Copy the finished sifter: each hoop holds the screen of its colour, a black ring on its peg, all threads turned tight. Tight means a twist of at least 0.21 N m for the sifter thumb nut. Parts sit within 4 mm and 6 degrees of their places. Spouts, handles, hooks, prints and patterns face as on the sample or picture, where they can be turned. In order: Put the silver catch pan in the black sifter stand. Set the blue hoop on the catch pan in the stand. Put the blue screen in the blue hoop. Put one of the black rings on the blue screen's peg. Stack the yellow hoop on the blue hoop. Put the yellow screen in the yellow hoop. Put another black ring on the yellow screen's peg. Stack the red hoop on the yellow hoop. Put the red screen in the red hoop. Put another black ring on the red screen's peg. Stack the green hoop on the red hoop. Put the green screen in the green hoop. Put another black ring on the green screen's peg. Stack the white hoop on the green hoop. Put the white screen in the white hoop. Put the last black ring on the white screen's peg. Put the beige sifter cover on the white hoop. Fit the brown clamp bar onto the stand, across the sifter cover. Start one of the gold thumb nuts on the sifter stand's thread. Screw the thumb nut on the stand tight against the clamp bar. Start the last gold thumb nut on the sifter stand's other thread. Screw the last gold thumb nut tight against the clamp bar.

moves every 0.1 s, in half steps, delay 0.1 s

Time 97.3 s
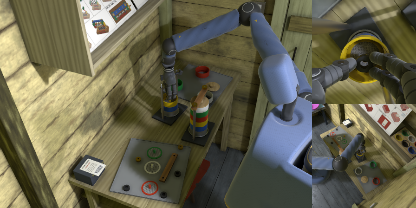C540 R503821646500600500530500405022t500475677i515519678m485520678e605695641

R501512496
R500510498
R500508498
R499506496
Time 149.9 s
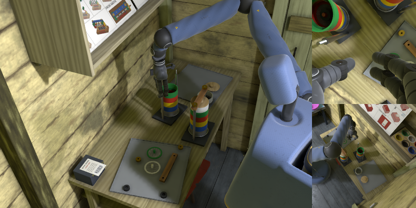C540 R490784604500600501529501404025t500474677i515522679m485521678e594670623

R479570425t500503499i500495499m500495499e448546505
R482572430498500500500t500503500i500498500m500499500e447562513
R482574432t500505499i500496499m500497499
R480576433t500501500i500500499m500501500
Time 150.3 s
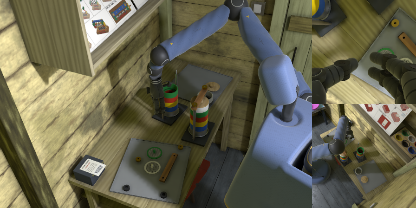C540 R485800588500600501529501404017t500479677i515519678m485518678e582679623

R482576430i500501500
R482576430e443552491
R482576434e444550487
R484574442e446552486
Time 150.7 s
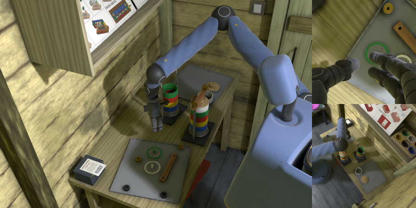C540 R480818573501600500529500404016t500480676i515519678m485519678e568690621

R488572449e453552489
R491562465e464548495
R496552478e475542499
R499538486e486530503
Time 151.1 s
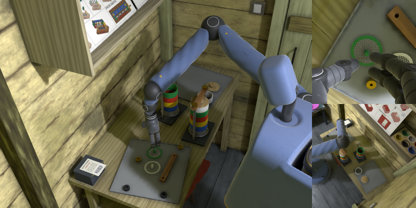C540 R477834563501600501529500404016t500480676i515519678m485519678e557700618

R499522494e495520505
R500508498e499512504
Re501506504
R500498498
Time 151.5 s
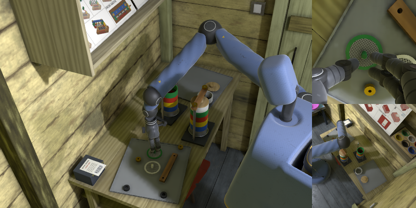C540 R477840562500600500529500404016t500480676i515519678m485519678e555705618

hold
hold
hold
R500502498
R500508498
